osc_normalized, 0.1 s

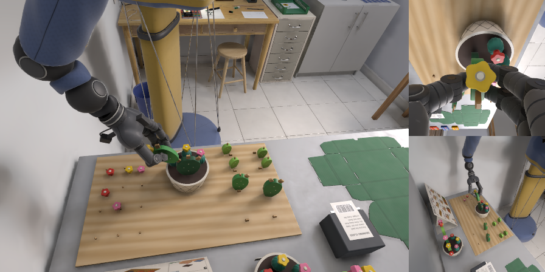R 202 -767 210, 43 25 -87, -41 91 6, 10, tips 0 -17 176, 15 15 178, -15 16 177. Base. Camera 411 -1126 740, -15 65 -75, 96 28 4

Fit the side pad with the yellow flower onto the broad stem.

[0.001, -0.001, -0.003, 0.000, 0.000, 0.000, 1.00, 0.000, 0.000, 0.000, 0.000, 0.000, 0.000, 0.000, 0.000, 0.000, 0.000, 0.000, 0.000]
